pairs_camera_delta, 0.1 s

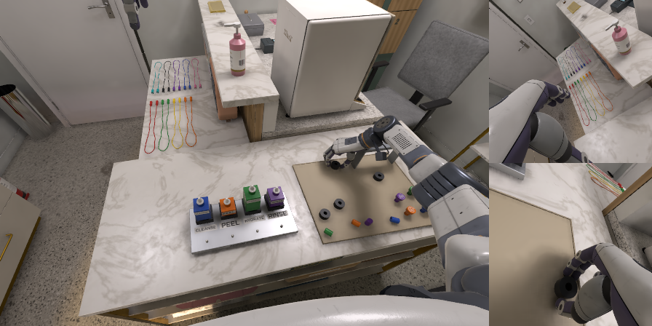R 362 4 855, 0 64 77, -95 -24 20, 36, tips 15 21 125, 24 72 125, 6 72 125, -10 40 66, -21 39 60. L -195 -279 393, 0 63 77, 21 76 -62, 96, tips 15 12 123, 21 -106 124, 4 -106 125, -13 -107 122, -28 -104 102. Base. Camera 688, 0 -63 -77

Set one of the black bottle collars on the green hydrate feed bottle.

R: position x=+1 y=+1 z=+0 rotation rx=+0.1 ry=+0.1 rz=-0.1 grip=-9 thumb thumb_x=+0 thumb_y=+4 thumb_z=+0 index index_x=+0 index_y=-6 index_z=+0 middle middle_x=+0 middle_y=-5 middle_z=+0 ring ring_x=+0 ring_y=+0 ring_z=+0 little little_x=+0 little_y=+0 little_z=+0 | L: position x=+0 y=+0 z=+0 | base forward=+0 left=+0 turn_left=+0.0
